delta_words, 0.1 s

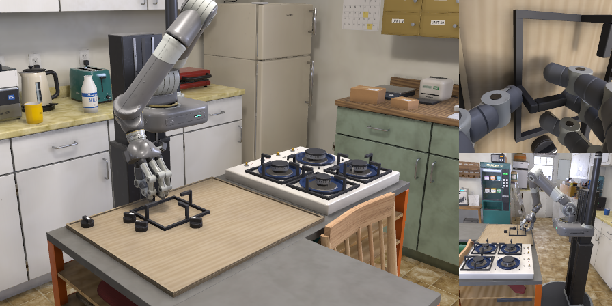R -237 592 1476, 30 91 -30, 64 -42 -64, 41, tips 0 -26 175, 30 17 175, 0 38 179, -30 16 175. Base. Camera 645, 0 30 96, 100 0 0

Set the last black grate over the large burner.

R up 8 tipaway 0 close 15t500517494i500500500m500476494r500500500
